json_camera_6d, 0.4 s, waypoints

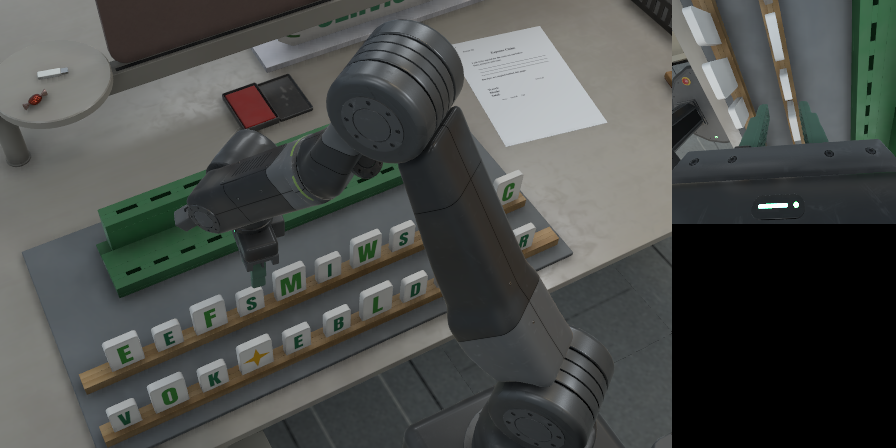R -121 64 1329, -3 61 79, -35 -75 57, 36. Base. Camera 1223, 0 -62 -78
{"arm": {"position": [-0.121, 0.064, 1.329], "rotation": [-0.938, 0.255, -0.237, -0.346, -0.747, 0.567], "gripper": 0.036}, "base": [0.000, 0.000, 0.000]}

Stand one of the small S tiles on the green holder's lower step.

{"arm": {"position": [-0.129, 0.078, 1.353], "rotation": [-0.888, 0.359, -0.289, -0.461, -0.694, 0.553], "gripper": 0.036}, "base": [0.000, 0.000, 0.000]}
